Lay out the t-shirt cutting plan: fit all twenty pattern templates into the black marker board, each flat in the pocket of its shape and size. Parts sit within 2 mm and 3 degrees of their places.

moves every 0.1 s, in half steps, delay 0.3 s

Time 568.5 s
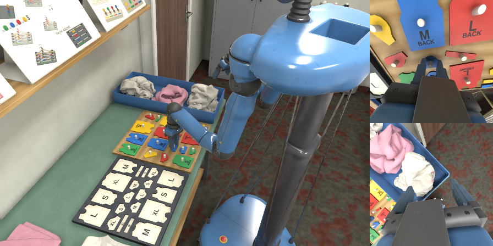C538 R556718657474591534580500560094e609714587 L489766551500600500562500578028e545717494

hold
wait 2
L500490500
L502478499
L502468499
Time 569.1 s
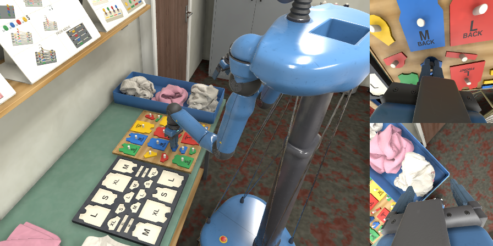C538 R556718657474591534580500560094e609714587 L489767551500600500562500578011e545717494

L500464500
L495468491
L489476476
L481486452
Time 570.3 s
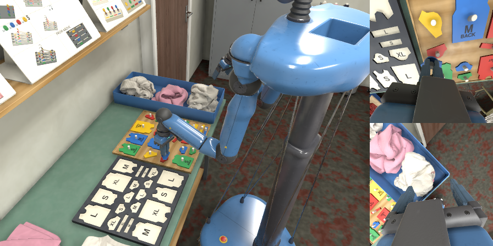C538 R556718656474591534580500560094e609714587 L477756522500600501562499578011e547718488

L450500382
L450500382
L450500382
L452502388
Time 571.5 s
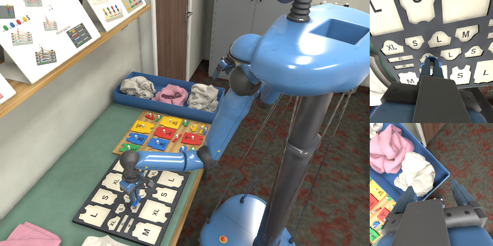C538 R556718656474591534580500560094e609714587 L450758456500600500562500578011e526713477

hold
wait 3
L502510499
L502520496
L502524496500498500500
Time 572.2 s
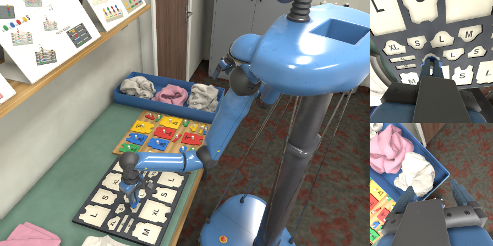C538 R556718656474591534580500560094e609714587 L450759455500600500562500578011e526713477

L500522497
L502518499
L502514499
L500510500
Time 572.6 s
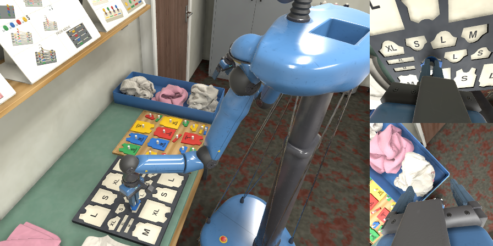C538 R556718656474591534580500560094e609714587 L450763455500600500562500579011e526713477

L500506500500500500517
L500502500
hold
hold
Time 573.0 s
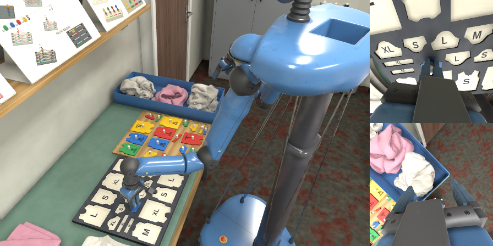C538 R556718657474591534580500560094e609714587 L450766455500600500561500579011e527714477

hold
hold
hold
hold
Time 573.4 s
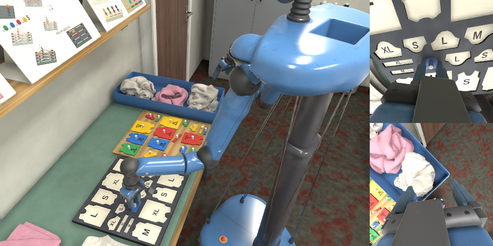C538 R556718657474591534580500560094e609714587 L450766455500600500561500579028e527714477

L500494500
L500486500
L500478500
L501474502
L505476509
L510480523
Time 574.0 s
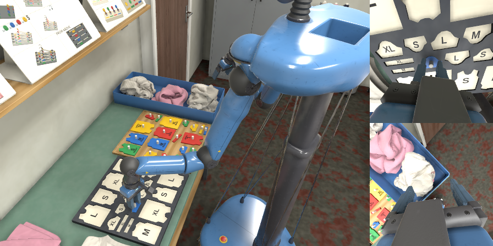C538 R556718657474591534580500560094e609714587 L450764455500600500561500579028e527714477

L516484543
L524490565
L534496587
L538498602
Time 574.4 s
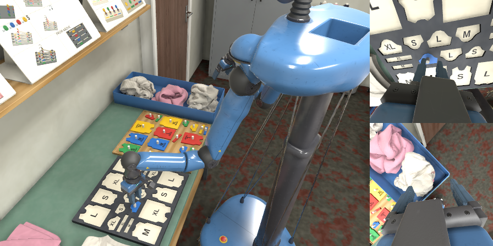C538 R556718656474591534580500560094e609714587 L451759458499600500561500579028e527714478

L540498608500498500500
L540500608
L540500608
L542500607502498499500
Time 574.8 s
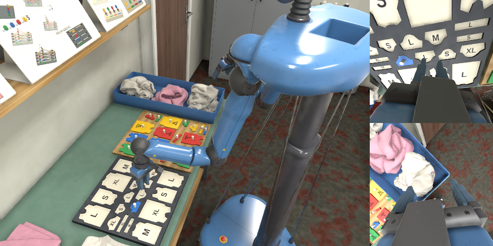C538 R556718657474591534580500560094e609714587 L459758479499600499561501579028e536716483

L543502608
L540502608
L538504602
L535504594
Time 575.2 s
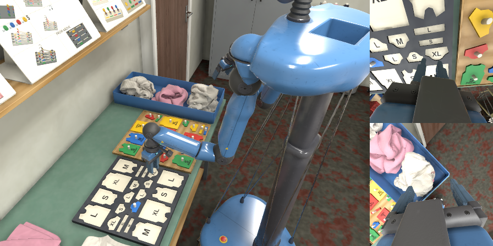C538 R556718656474591534580500560094e609714587 L468758502500600499560501580028e544717487

L529506576
L520506555
L511506534502498499500
L505506519
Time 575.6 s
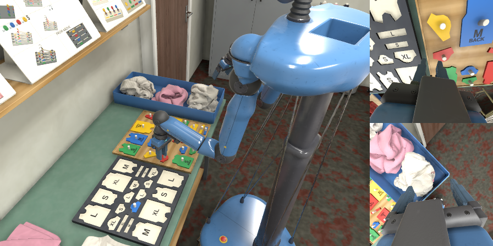C538 R556718657474591534580500560094e609714587 L476759524500600499560501580028e546718489

hold
L501500502
hold
hold
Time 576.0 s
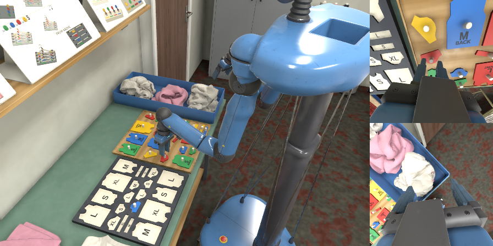C538 R556718657474591534580500560094e609714587 L478760531500600499559500580028e545717490

L500500500
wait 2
L500510500
L502522499
L502526499
L502524499500500500472
L500518500
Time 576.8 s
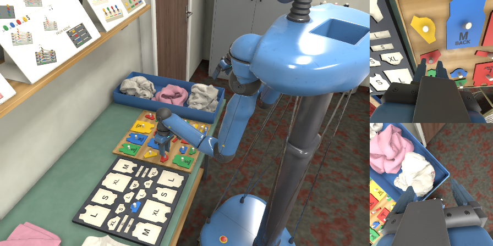C538 R556718657474591534580500560094e609714587 L478761531500600500559500580028e545717490

L500510500
L500504500
hold
hold
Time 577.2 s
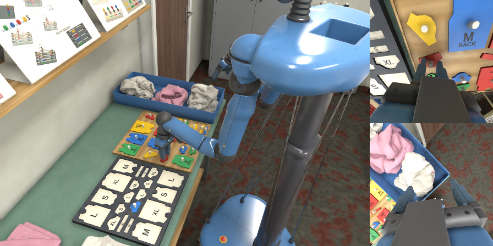C538 R556718657474591534580500560094e609714587 L479766531500600500559500580021e546718490

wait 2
L500492500
L500480500
L500468500
L500462497
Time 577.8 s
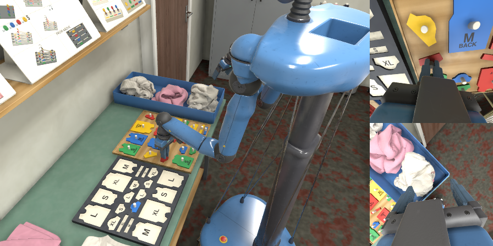C538 R556718657474591534580500560094e609714587 L478767531500600500559500580011e546718490

L497466490500502500500
L491474479
L484484459500504500500
L476490440500506500500
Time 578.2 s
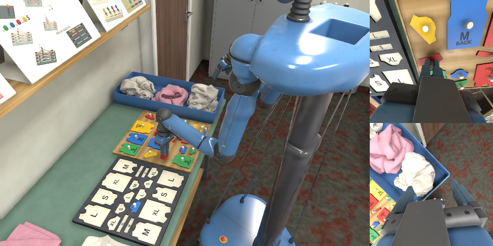C538 R556718657474591534580500560094e609714587 L478761531500600500559500580011e545717490

L469494420500508500500
L464498407500508500500
L462500401498508501500
L460500399498510501500
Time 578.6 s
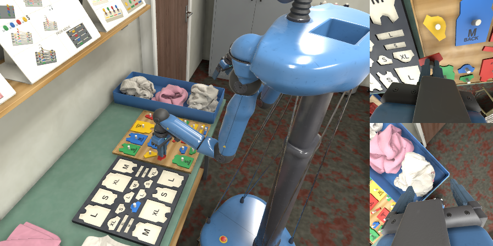C538 R556718657474591534580500560094e609714587 L475757522500600500562500578011e545718489

L460500399498510501500
L460500399497510500500
L464502404497510500500
L466504413498508501500
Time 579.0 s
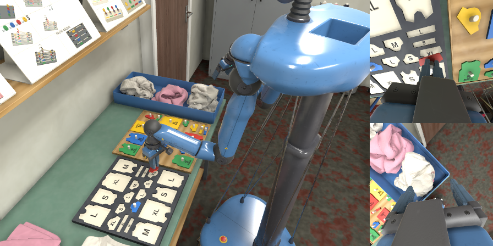C538 R556718656474591534580500560094e609714587 L467756501500600501567499574011e543717487

L472506431498506501500
L478506449498504501500
L488506469
L493504485500502500500
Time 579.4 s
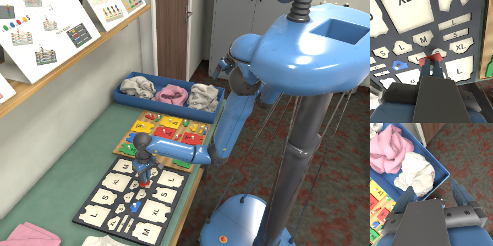C538 R556718657474591534580500560094e609714587 L459757480500600500572500569011e536716484

L497502492
hold
hold
hold
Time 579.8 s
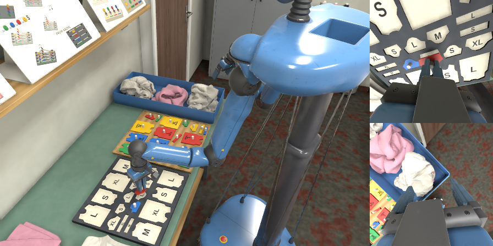C538 R556718656474591534580500560094e609714587 L456758472500600500574500567011e533716482

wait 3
L502510499
L502520499
L502524499500502500500
L500522500
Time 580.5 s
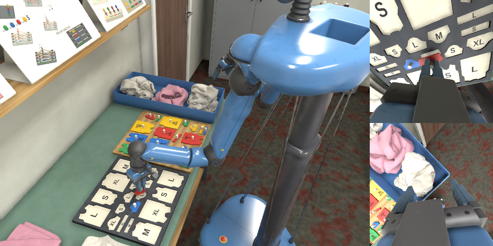C538 R556718657474591534580500560094e609714587 L456758471500600500574500567011e533716482

L500518500
L500514500
L500510500
L500506500500500500517
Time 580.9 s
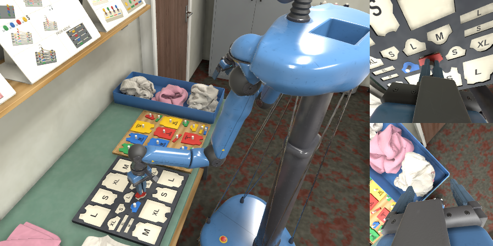C538 R556718656474591534580500560094e609714587 L456763471500600500575500566011e534716482

L500504500
hold
L500500500
hold
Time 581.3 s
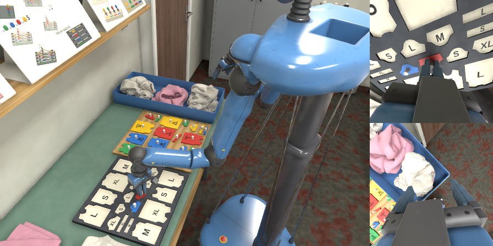C538 R556718657474591534580500560094e609714587 L456766471500600500575500566011e534716482

hold
hold
hold
L500492500
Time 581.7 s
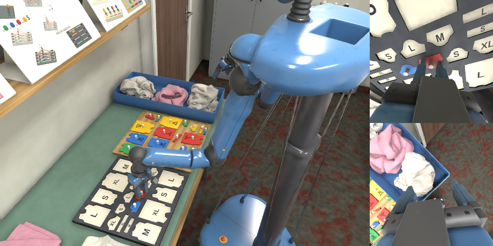C538 R556718657474591534580500560094e609714587 L456766471500600500575500566028e534716482

L500486500
L500480500
L501476502
L500474510
L503478523500498500500
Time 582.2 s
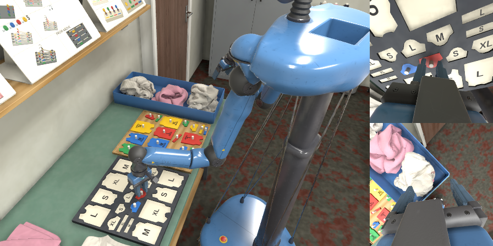C538 R556718657474591534580500560094e609714587 L456765471500600500575500566028e534716482

L503486546
L504492568500496500500
L504494588500496500500
L506498604500496500500
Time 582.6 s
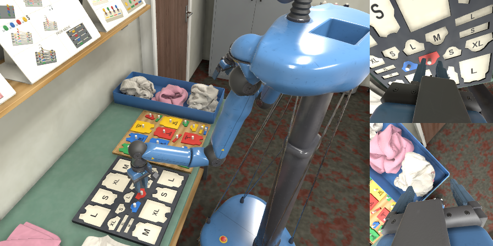C538 R556718656474591534580500560094e609714587 L456759474500600500574500567028e534716483

L507500611502494499500
L508500612502494499500
L507500611500496500500
L506500609501496502500
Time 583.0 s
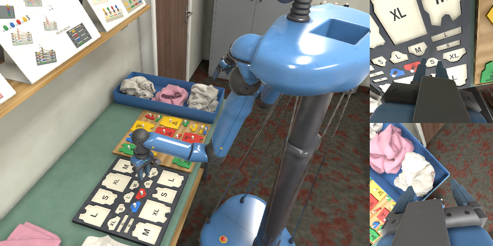C538 R556718656474591534580500560094e609714587 L457758493500600499572501569028e535716487

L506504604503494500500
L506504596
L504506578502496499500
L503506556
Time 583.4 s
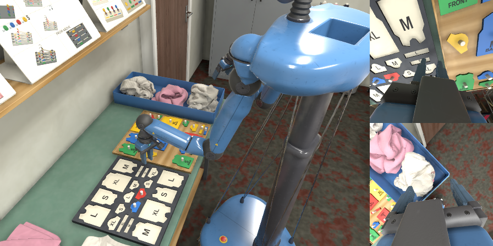C538 R556718657474591534580500560094e609714587 L458758517500600499570501572028e532715492

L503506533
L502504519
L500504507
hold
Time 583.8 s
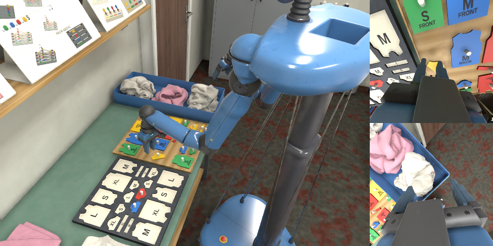C538 R556718657474591534580500560094e609714587 L459760535500600500567500574028e529714498

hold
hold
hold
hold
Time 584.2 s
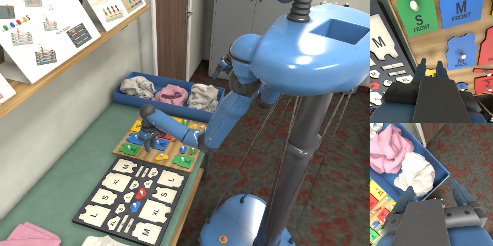C538 R556718657474591534580500560094e609714587 L459761537500600500567500574028e528713499

hold
L509498495
L521498491
L539500488500502500500
L552500483
L553498480500502500500
L545498483500502500500
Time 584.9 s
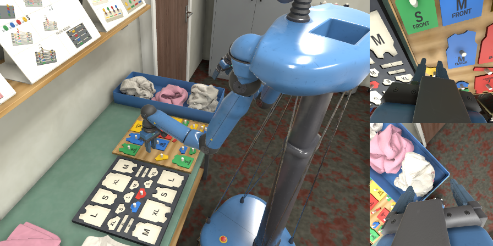C538 R556718657474591534580500560094e609714587 L462760536500600500567500574028e530714498

L530500490500502500500
L515502493
L506502498
hold
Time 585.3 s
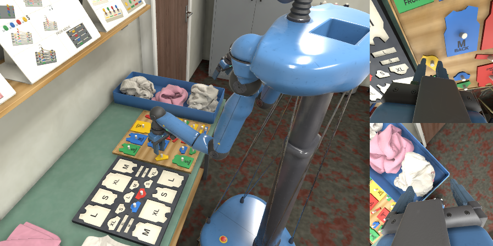C538 R556718656474591534580500560094e609714587 L472760533500600500569500573028e540717493

L500498500
hold
hold
hold
